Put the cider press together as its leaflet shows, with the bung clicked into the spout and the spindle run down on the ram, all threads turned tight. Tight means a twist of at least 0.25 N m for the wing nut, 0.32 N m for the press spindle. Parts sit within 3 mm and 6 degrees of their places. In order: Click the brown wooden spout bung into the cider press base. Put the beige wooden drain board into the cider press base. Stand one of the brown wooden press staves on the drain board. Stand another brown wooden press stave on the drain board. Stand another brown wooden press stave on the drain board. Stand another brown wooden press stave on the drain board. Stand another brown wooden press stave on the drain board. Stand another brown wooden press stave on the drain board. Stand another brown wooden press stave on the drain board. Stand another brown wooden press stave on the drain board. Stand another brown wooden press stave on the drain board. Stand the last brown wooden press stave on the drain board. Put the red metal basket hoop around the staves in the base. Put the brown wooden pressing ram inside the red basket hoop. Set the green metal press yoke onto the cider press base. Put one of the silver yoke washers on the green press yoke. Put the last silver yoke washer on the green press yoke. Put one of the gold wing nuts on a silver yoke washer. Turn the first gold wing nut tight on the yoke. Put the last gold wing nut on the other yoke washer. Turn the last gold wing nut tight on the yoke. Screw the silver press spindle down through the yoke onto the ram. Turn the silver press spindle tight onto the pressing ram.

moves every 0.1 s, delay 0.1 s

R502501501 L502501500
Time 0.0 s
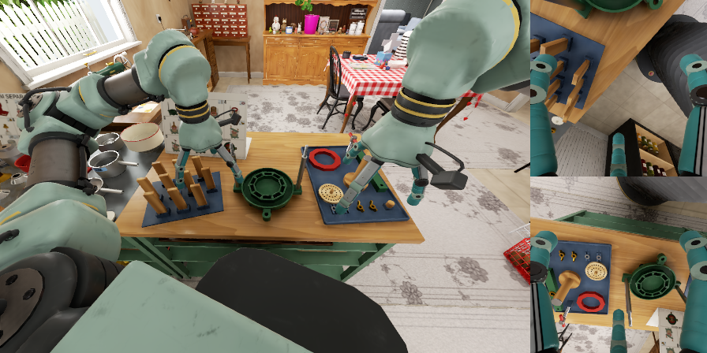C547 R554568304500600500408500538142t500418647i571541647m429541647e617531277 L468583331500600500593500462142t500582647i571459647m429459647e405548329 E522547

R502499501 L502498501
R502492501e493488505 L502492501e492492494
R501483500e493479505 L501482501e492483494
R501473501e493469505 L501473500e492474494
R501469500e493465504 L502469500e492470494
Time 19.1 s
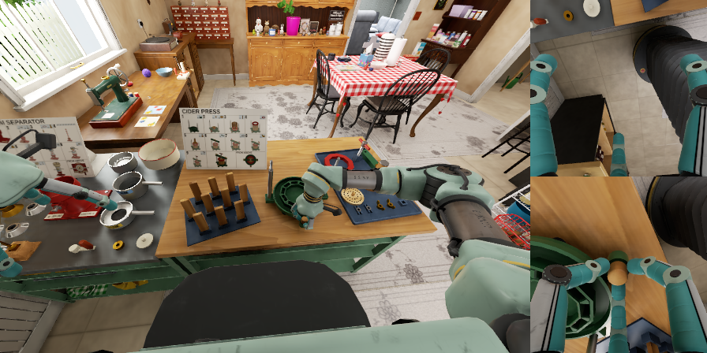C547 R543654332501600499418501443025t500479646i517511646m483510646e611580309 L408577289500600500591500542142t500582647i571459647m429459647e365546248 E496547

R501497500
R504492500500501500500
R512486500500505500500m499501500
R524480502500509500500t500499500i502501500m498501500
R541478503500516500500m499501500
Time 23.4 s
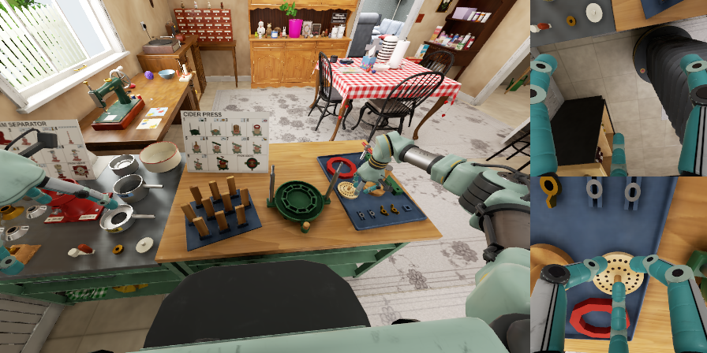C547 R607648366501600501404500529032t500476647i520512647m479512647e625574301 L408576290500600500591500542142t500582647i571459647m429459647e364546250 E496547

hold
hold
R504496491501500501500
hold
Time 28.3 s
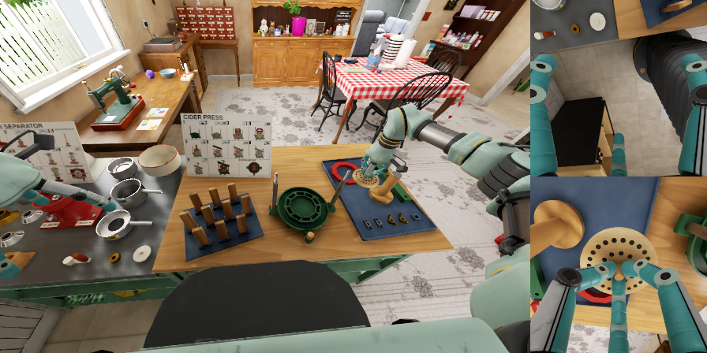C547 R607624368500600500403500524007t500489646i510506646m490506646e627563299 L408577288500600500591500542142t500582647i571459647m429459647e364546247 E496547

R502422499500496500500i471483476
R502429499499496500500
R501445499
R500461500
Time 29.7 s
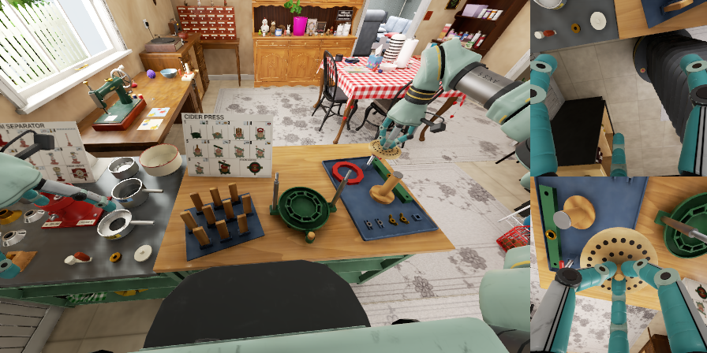C548 R606591367500600500402500518007t500489646i510506646m490506646e625543299 L407576288499600499591501542142t500582647i571459647m429459647e362546246 E496547

L494502495 B479550527
B477555529
B477554529
B479547525
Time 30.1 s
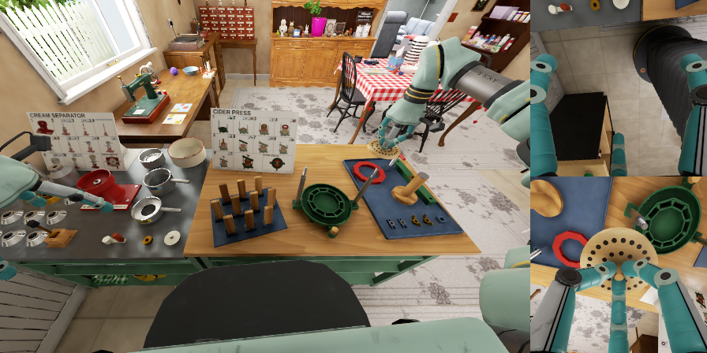C548 R605590367500600500402500518007t500489646i510506646m490506646e626542299 L406577287500600500591500542142t500582647i571459647m429459647e363546245 E496547

B484537521
B489525514
hold
hold
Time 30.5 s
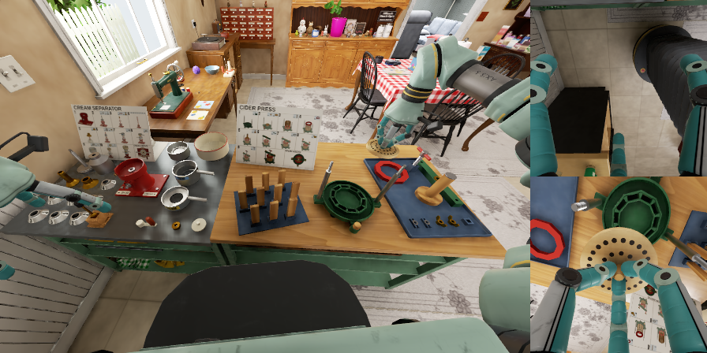C547 R603590368500600500402500518007t500489646i510506646m490506646e621542301 L404576288500600500591500542142t500582647i571459647m429459647e359547245 E496547

hold
hold
hold
hold
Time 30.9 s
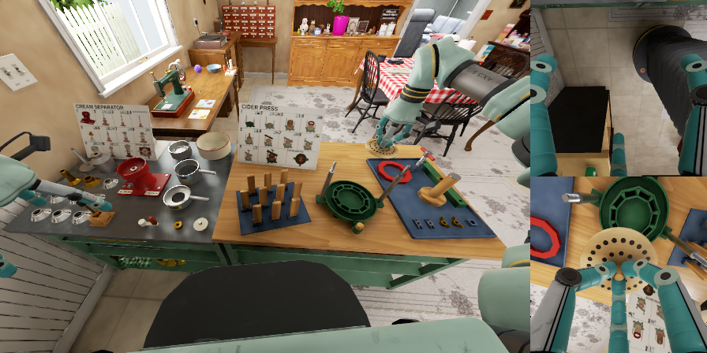C548 R602592367500600499402500518007t500489646i510506646m490506646e620542299 L403576288499600499591501542142t500582647i571459647m429459647e358546242 E496547

hold
hold
hold
hold
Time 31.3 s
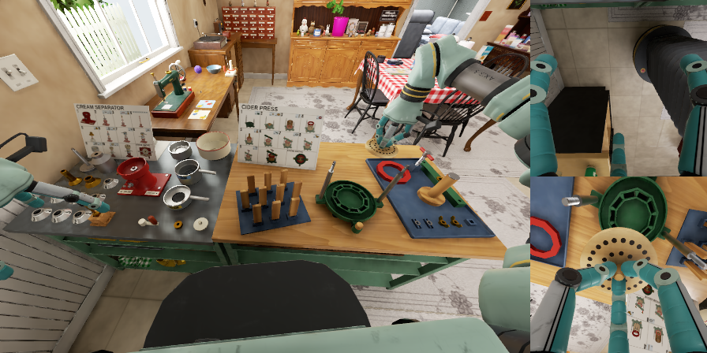C547 R602590368500600500402500518007t500489646i510506646m490506646e621542300 L403577288500600500591500542142t500582647i571459647m429459647e358547243 E496547

hold
hold
hold
E497500
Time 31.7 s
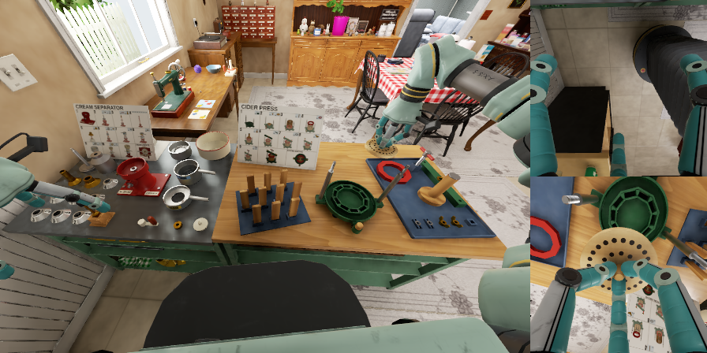C548 R602591367500600500402500518007t500489646i510506646m490506646e620542300 L403577288500600500591500542142t500582647i571459647m429459647e358547242 E496547

E480496
E454489
E434484
E433484
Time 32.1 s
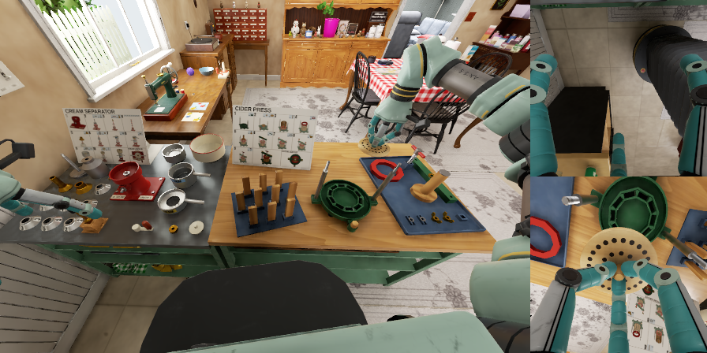C547 R593591373500600500401500512007t500489646i510506646m490506646e616542307 L400577281500600500588500548142t500582647i571459647m429459647e357547234 E492546

E453489
Rt500524485i470484476m530480474
hold
hold
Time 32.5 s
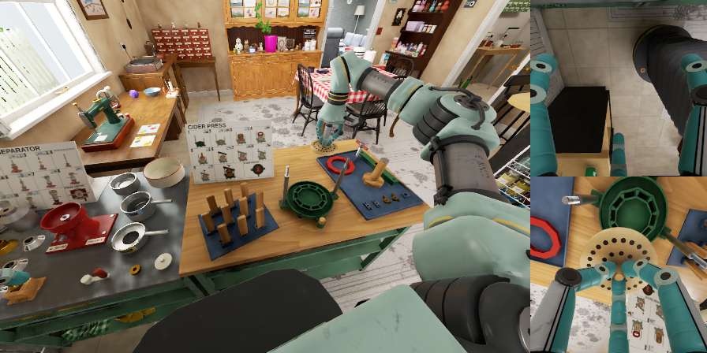C544 R558592389500600500401500489007t500489646i510506646m490506646e595543330 L390578256500600500575500566142t500582647i571459647m429459647e360548200 E479543

hold
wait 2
R500506497
R499516495500499500500
R497534491500498500500
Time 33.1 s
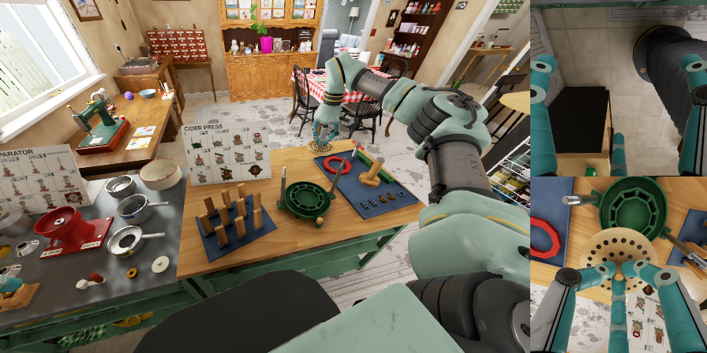C544 R556593390500600500401500488007t500489646i510506646m490506646e594543331 L390578255500600500574500567142t500582647i571459647m429459647e360548199 E478543

R496549488500497500500
R495563484500496500500
R494571482500496500500
R493575481500496501500
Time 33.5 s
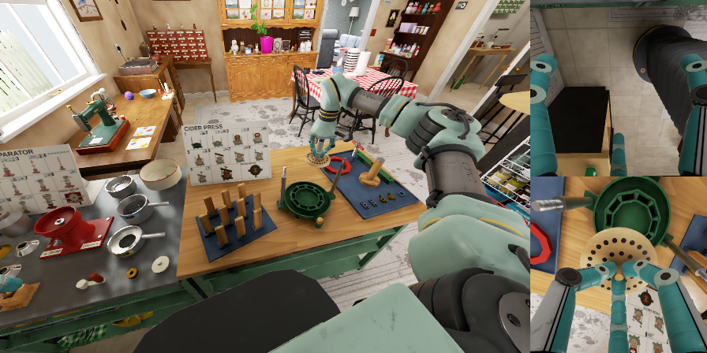C544 R555607387501600500401501486007t500489646i510506646m490506646e597552330 L390578255500600500574500567142t500582647i571459647m429459647e360548199 E478543

R493576481500496501500
R494571482501496501500
R495564484
R496548488501497500500
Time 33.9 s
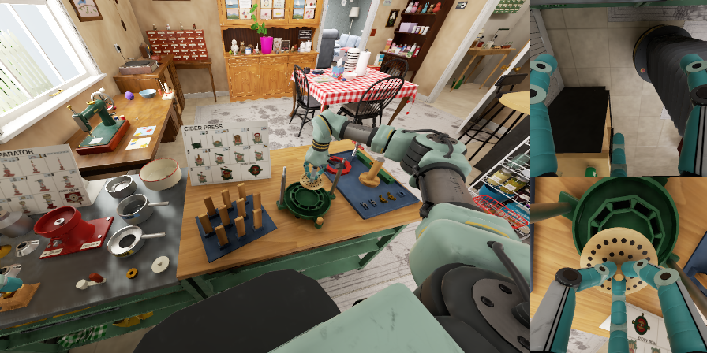C544 R553629382500600500402500482007t500489646i510506646m490506646e599565328 L390578255500600500574500567142t500582647i571459647m429459647e360548199 E478543

R498533492
R499517496500499500500
hold
hold
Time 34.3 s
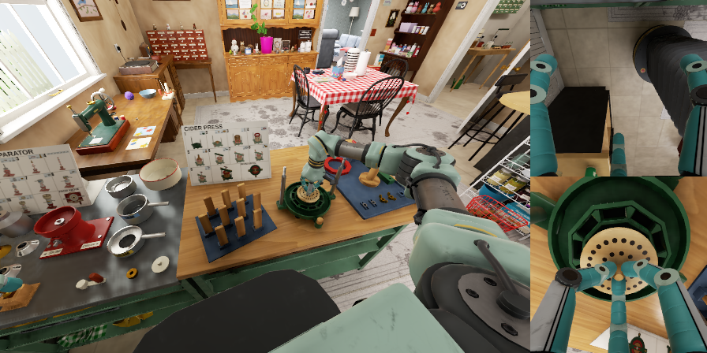C544 R551646378500600500402500479007t500489646i510506646m490506646e598572328 L390578255500600500574500567142t500582647i571459647m429459647e360548199 E478543

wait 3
R500497498
R499496498
hold
hold
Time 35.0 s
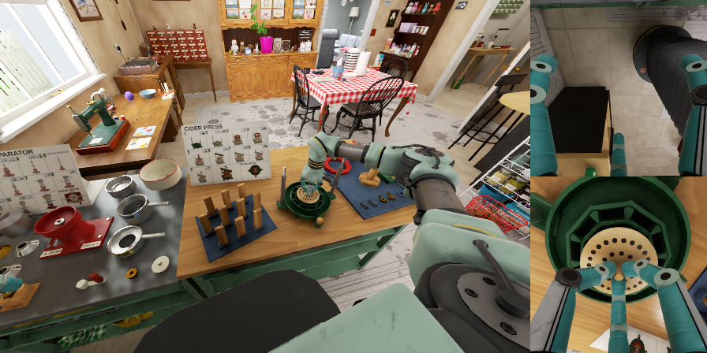C544 R551646378500600500402500479007t500489646i510506646m490506646e598572328 L390578255500600500574500567142t500582647i571459647m429459647e360548199 E478543

hold
R501500499
R501503500501500501500
R501507501
R501509501501500501500
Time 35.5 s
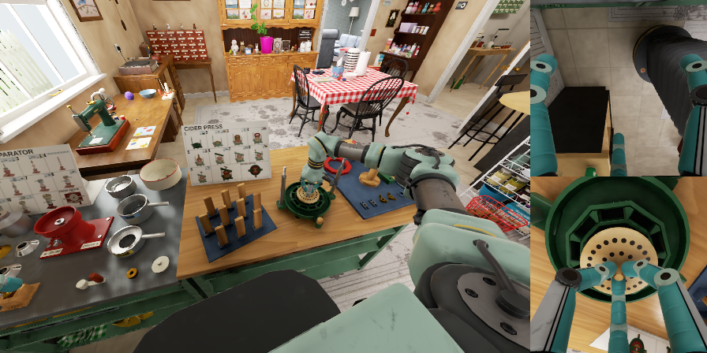C544 R551647378500600500402500479007t500489646i510506646m490506646e598572328 L390578255500600500574500567142t500582647i571459647m429459647e360548199 E478543

R501510500
R501509500
R500510499
R500512499
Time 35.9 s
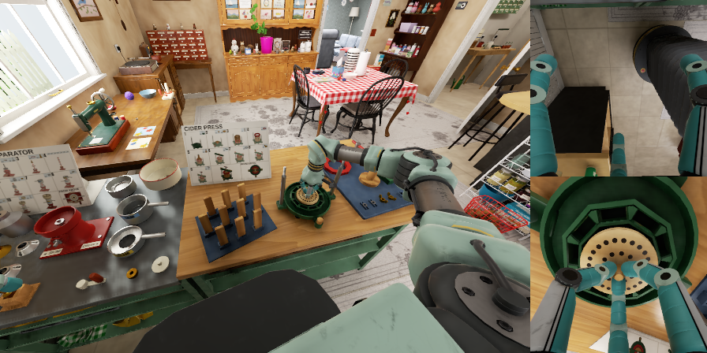C544 R551650378499600501402500479007t500489646i510506646m490506646e598574327 L390578255500600500574500567142t500582647i571459647m429459647e360548199 E478543

R500512499
R500509499
R501505499
hold
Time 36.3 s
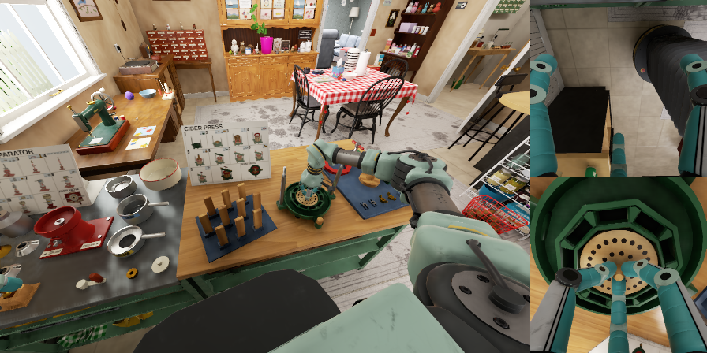C544 R551654379499600501402499478007t500489646i510506646m490506646e597576327 L390578255500600500574500567142t500582647i571459647m429459647e360548199 E478543

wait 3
Ri471483476m531481473
R501500499
hold
hold
Rt500512494i484490490m517489489
Rt500499500i499500500m501500500
Rt500499500i501501500m499501500
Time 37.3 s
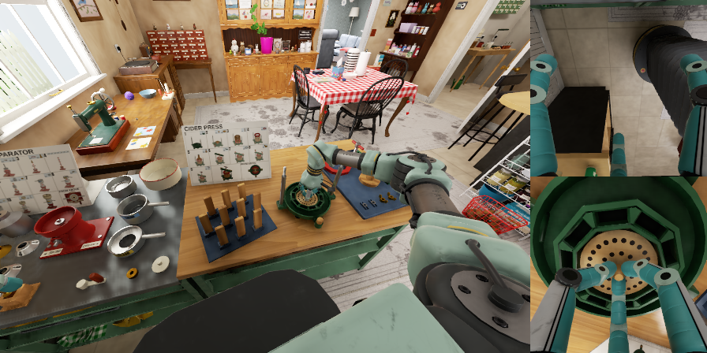C544 R551655379499600501402500479008t500489646i510506646m490506646e597577327 L390578255500600500574500567142t500582647i571459647m429459647e360548199 E478543

Rt500498500i502501500m498501500
Rt500497499i503502499m498501499
Rt500492500i507504500m492504500
Rt500488500i511506500m487507500
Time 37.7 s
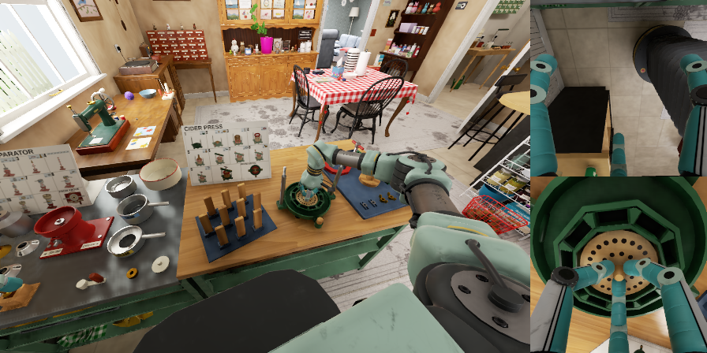C544 R551655379499600501402500479015t500485646i513508646m487508646e597577327 L390578255500600500574500567142t500582647i571459647m429459647e360548199 E478543

Rt500488501m487507500
Rt500490501i508504501m490506500
Rm496502500
R500497499t500498501i502501501m502499501
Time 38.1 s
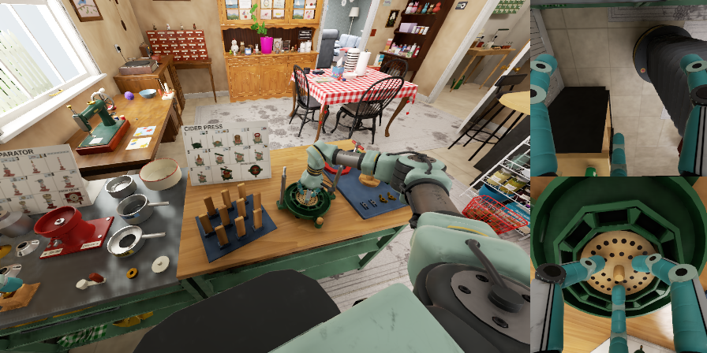C544 R551655379499600501402500479040t500472646i523513646m474515646e597577327 L390578255500600500574500567142t500582647i571459647m429459647e360548199 E478543

R499493500500499500500t500506498i494496498m508496498
R493485503501494500500t500516494i482490492m518490492
R483474508501486500500t500523490i473485485m526485485
R468465514500476500500t500514494i483490490m517490491
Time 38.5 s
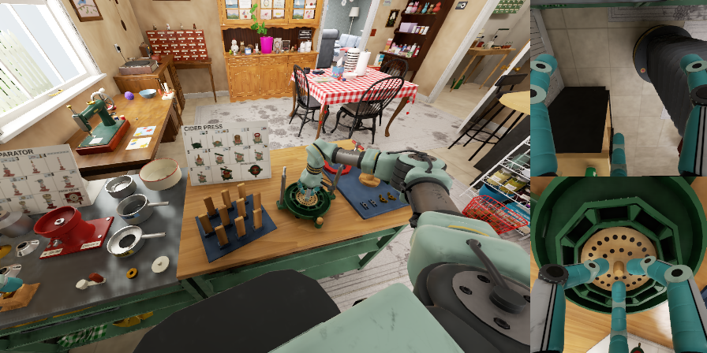C544 R550653379499600501403500475016t500483642i512507642m486508642e597576328 L390578255500600500574500567142t500582647i571459647m429459647e360548199 E478543

R454459521500465500500t500487506i515509508m486508508
R442456526500457499500i517511509m484510509
R436455528500452499500
R432458525500450499500
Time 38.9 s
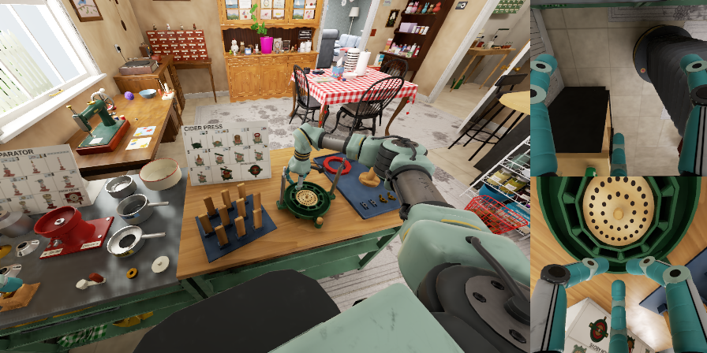C544 R535640386499600501420500440029t500476646i519511645m481511646e586570334 L390578255500600500574500567142t500582647i571459647m429459647e360548199 E478543

R430464518500449499500
R431473504500448499500
R434482486501448500500
R444488466501449500500
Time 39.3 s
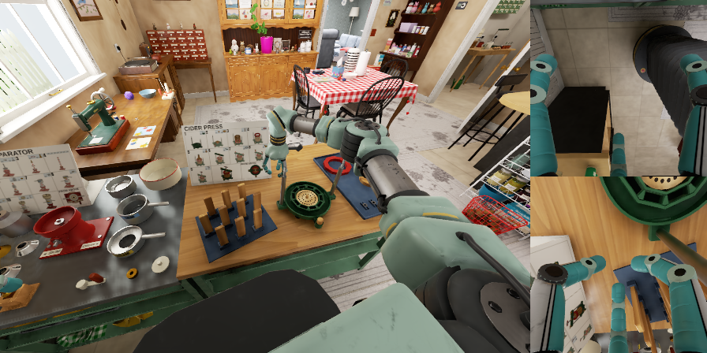C544 R512629392500600500466500406035t500474647i522513646m478513646e564562341 L390578255500600500574500567142t500582647i571459647m429459647e361548198 E478543

R457492447500449500500
R471495437500452500500
R483499436499457500500
R491502446499467500500
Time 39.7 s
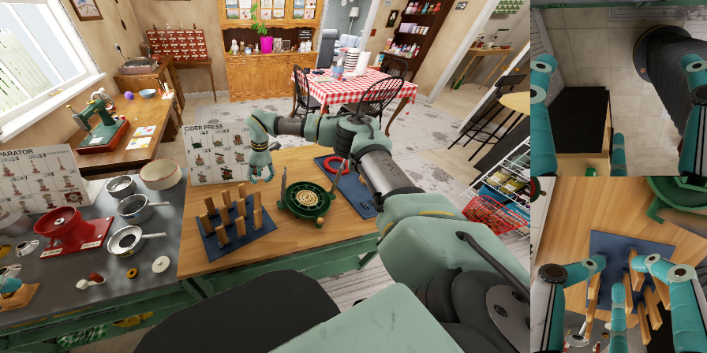C544 R498627376500600501523501403035t500474647i522513646m478513646e559558342 L390578255500600500574500567142t500582647i571459647m429459647e361548198 E478543

R495504463499478500500
R498504479499488500500
hold
hold
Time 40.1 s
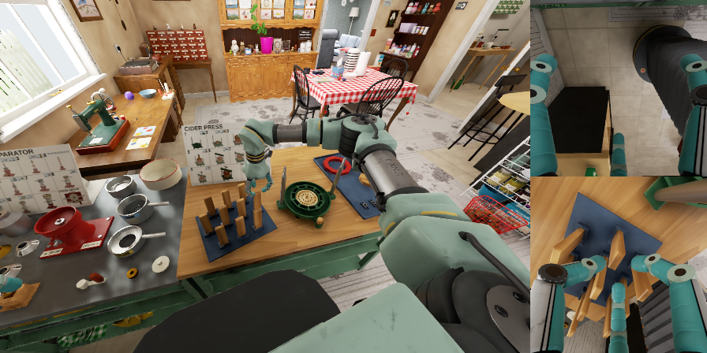C544 R495628364500600500547500412035t500474647i522513646m478513646e561558342 L390578255500600500574500567142t500582647i571459647m429459647e360548199 E478543

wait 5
R502498500
hold
hold
hold
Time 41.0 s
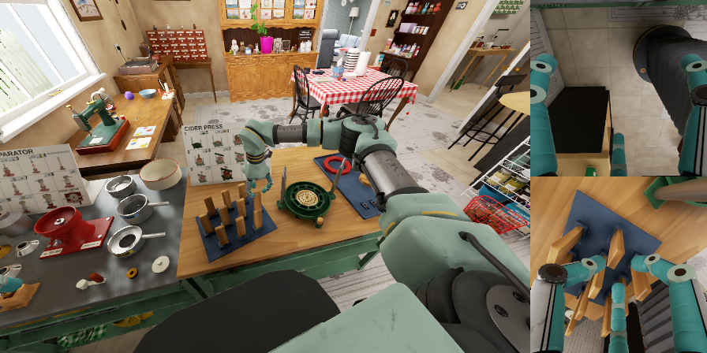C544 R495628363500600500548500412035t500474647i522513646m478513646e561558342 L390578255500600500574500567142t500582647i571459647m429459647e361548199 E478543

R502504499
R502510499
R503518499501501500500
R503523499
R503522499
